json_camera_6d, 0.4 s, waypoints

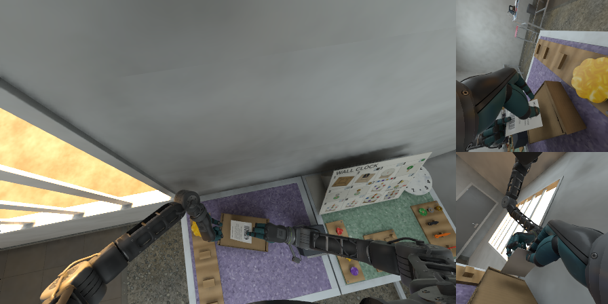R 87 323 770, -87 8 48, -46 -46 -76, 0, tips 16 40 124, 18 50 125, 6 45 63, -10 43 56. L -34 324 805, 61 26 75, -5 -93 36, 11, tips 15 -28 125, 15 -65 125, 6 -43 74, -10 -40 66. Base. Head -11 69. Camera 989, 0 -36 -93
{"right": {"position": [0.087, 0.323, 0.770], "rotation": [-0.161, 0.884, -0.438, -0.460, -0.460, -0.760], "gripper": 0.000, "thumb": [0.016, 0.040, 0.124], "index": [0.018, 0.050, 0.125], "middle": [0.006, 0.045, 0.063], "ring": [-0.010, 0.043, 0.056]}, "left": {"position": [-0.034, 0.324, 0.805], "rotation": [-0.790, 0.255, 0.557, -0.048, -0.932, 0.359], "gripper": 0.011, "thumb": [0.015, -0.028, 0.125], "index": [0.015, -0.065, 0.125], "middle": [0.006, -0.043, 0.074], "ring": [-0.010, -0.040, 0.066]}, "base": [0.000, 0.000, 0.000], "head": [-0.199, 1.200]}

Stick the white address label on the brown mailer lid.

{"right": {"position": [0.103, 0.337, 0.799], "rotation": [-0.201, 0.835, -0.513, -0.494, -0.539, -0.683], "gripper": 0.000, "thumb": [0.019, 0.052, 0.119], "index": [0.019, 0.037, 0.120], "middle": [0.006, 0.044, 0.063], "ring": [-0.010, 0.044, 0.056]}, "left": {"position": [-0.034, 0.324, 0.805], "rotation": [-0.790, 0.255, 0.557, -0.048, -0.932, 0.359], "gripper": 0.011, "thumb": [0.015, -0.028, 0.125], "index": [0.014, -0.066, 0.126], "middle": [0.006, -0.043, 0.074], "ring": [-0.010, -0.040, 0.067]}, "base": [0.000, 0.000, 0.000], "head": [-0.199, 1.200]}
